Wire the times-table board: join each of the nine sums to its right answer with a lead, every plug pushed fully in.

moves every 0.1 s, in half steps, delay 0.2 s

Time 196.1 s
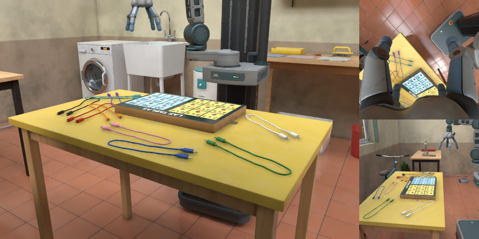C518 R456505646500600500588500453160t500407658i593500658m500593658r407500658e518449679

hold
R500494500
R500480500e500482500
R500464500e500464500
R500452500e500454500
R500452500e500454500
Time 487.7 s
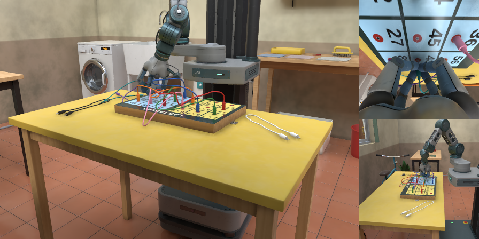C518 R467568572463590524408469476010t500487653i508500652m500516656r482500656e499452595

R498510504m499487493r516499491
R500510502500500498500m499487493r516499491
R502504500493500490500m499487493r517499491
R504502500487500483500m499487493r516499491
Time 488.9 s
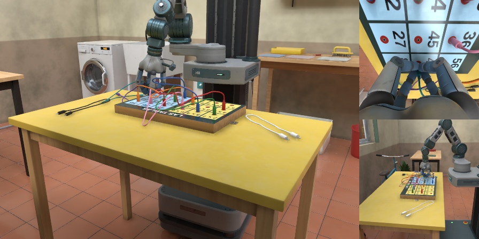C518 R468569571483598511403486479009t500487653i508500652m500515655r483500656e493448606

R502502500491500487500
R502500500482500475500t500501500i498500499m500491495r511500494
R500500504482500475500t500495503i506500503m500501500r502500499
R502502502487500481500t500497502i504500502m500498499r504500498
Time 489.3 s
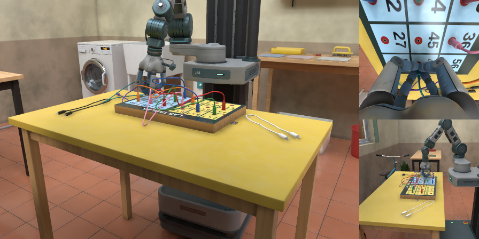C518 R468569571486599509403488480009t500487653i509500652m500515655r483500656e492448608

R502504500t500502499i497500499m500491496r511500495
R500504500t500507497i490500495m500486493r515500493
R500504500t500507497m500486493r514500493
Ri490500495
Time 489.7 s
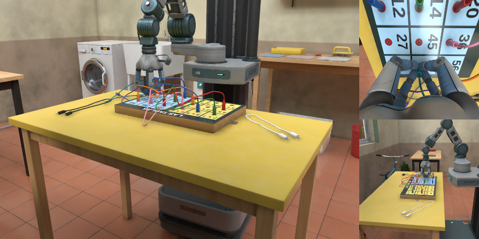C518 R469569571499600500402499480012t500485655i512500654m500516655r484500655e488448613

Rr514500493
hold
Rt500507496i486500492m500483490r518500490
R498502502t500515490i474500482m500471480r530500480
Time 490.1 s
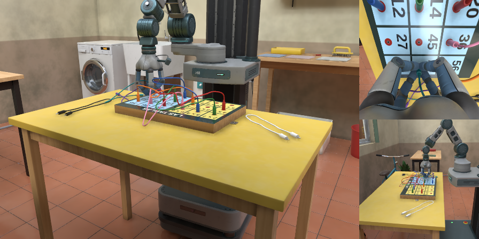C518 R469569571500600500402500480007t500488654i511500654m500515655r485500655e488448613

Rt500519487i469500476m500465474r535500474
R498504502r535500473
R500508502i470500476
R500512500r535500473
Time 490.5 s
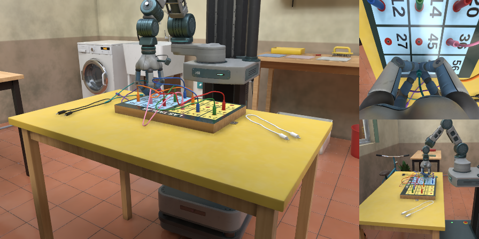C518 R468569572500600500402500480005t500490653i510500653m500514655r485500655e488448613

R500518500i470500476
R500520500
R500522502
R500526502
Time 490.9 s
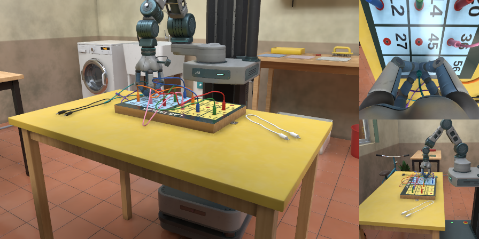C518 R468570572500600500402500480005t500490652i509500653m500514655r485500655e487448612

R500524500
R500528500
hold
R500530500
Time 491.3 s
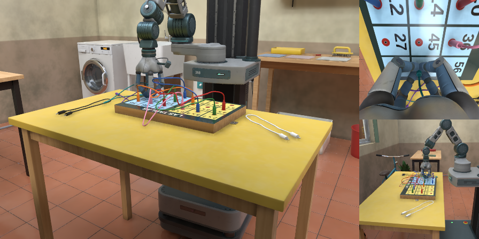C518 R468572572499600500402499480005t500490652i509500653m500514654r486500654e487449611

R500528502
R500520502
R500512502
R500506502
R500502502500500498500
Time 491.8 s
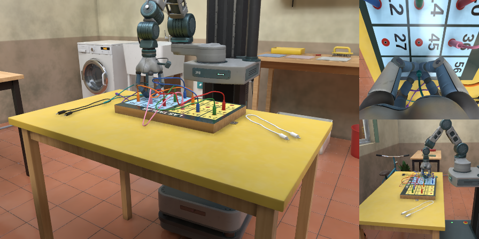C518 R469572572499600500402499480005t500490652i509500653m500514654r486500654e487449611

hold
R500502500
hold
hold
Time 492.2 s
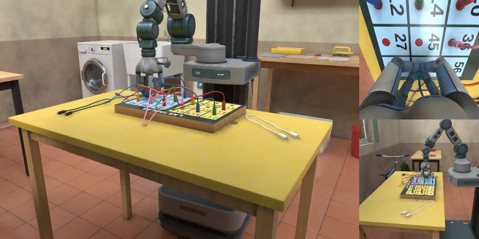C518 R469572572500600500402500480005t500490652i509500653m500514654r485500654e487449611

R500500500
R500496500
hold
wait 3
R500496500
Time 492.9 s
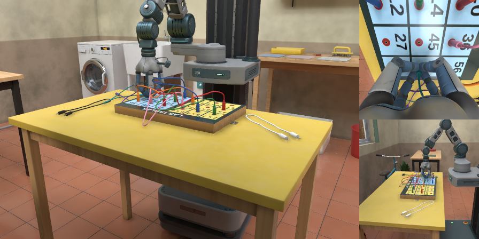C518 R468572572500600500402500480005t500490652i509500653m500514655r485500655e487449611

R500494500
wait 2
R500496500t500515490i473500479m500469477r532500477
Rt500503497i489500492m500484490r517500490
Rt500490503i508500502m500504500r497500500
R500498500t500485505i516500505m500511503r490500503
R500498500t500484505i517500505m500513503r488500503
R500498500t500491503i512500504r489500503
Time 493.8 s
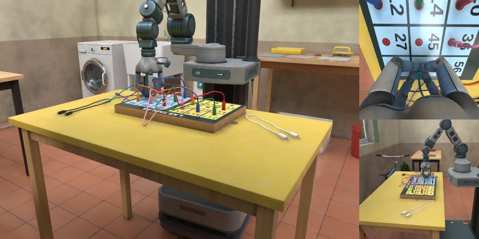C518 R468571572500600500402500480008t500488653i511500653m500515655r485500655e487449611

R500496500t500498501i504500501m500504501r496500501
R500492500t500501500
R500484500m500499500
R500476502
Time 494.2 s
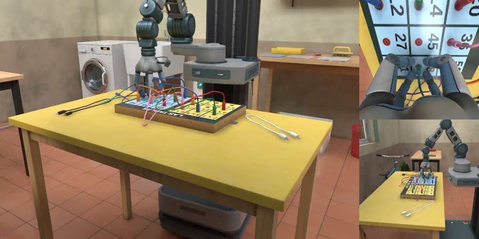C518 R468571571500600500402500480034t500473658i526500658m500527658r473500658e487448612

R500476502r501500500
R500474500
R500454500
R498430498
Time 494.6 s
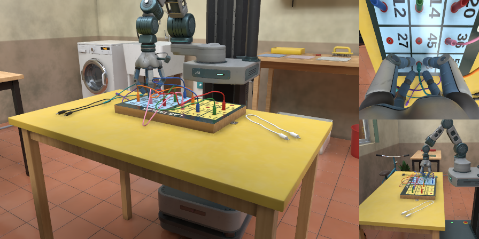C518 R468566572500600500402500480032t500474658i526500658m500526657r474500658e488446615

R484414495500506500500
R461416487500514500500
R426436475502524500500e484508499
R397462465502532500500
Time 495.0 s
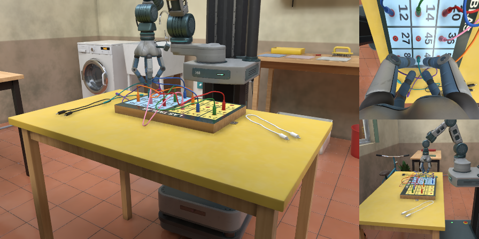C518 R467553571500600499402500482032t500474658i526500658m500526657r475500658e491442622

R379484460500538500500
R371498457500540500500
R369506457500542500500
R371512459500542502500
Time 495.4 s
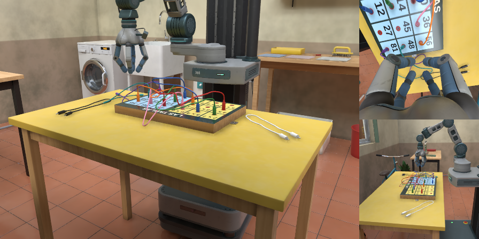C518 R448543565500600500400500503032t500474658i526500658m500526657r475500658e484445618

R371532459500540502500
R371554459500540502500
R373574458498540502500
R379582460498538502500
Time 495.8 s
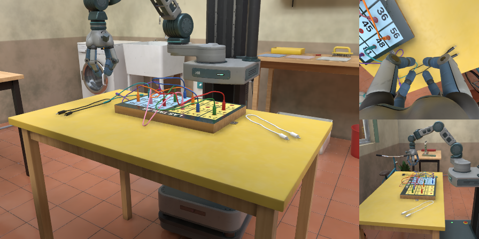C518 R417547555501600501407501536032t500474658i526500658m500526657r475500658e462459600

R406580470498530504500e432596448
R434572478500522504500
R467548488
R488524495
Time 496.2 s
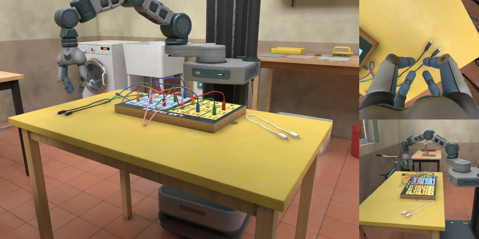C518 R395564548501600501419501558032t500474658i526500658m500526657r475500658e447478589

R498510498498500502500
R500506500
hold
hold
